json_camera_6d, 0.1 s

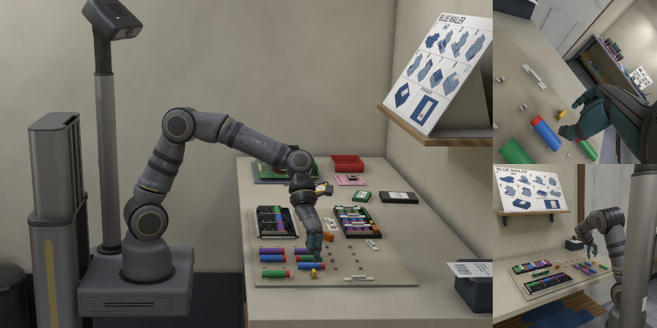R 156 212 1496, -2 96 27, 16 27 -95, 25, tips 12 14 105, 13 65 105, 5 37 62. Base. Camera 668, 1 -96 -27
{"arm": {"position": [0.156, 0.212, 1.496], "rotation": [0.986, -0.029, 0.162, 0.164, 0.270, -0.949], "gripper": 0.025, "thumb": [0.012, 0.014, 0.105], "index": [0.013, 0.065, 0.105], "middle": [0.005, 0.037, 0.062]}, "base": [0.000, 0.000, 0.000]}

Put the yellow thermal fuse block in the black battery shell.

{"arm": {"position": [0.160, 0.229, 1.485], "rotation": [0.999, 0.006, 0.037, 0.034, 0.272, -0.962], "gripper": 0.025, "thumb": [0.012, 0.014, 0.105], "index": [0.013, 0.066, 0.105], "middle": [0.005, 0.037, 0.062]}, "base": [0.000, 0.000, 0.000]}
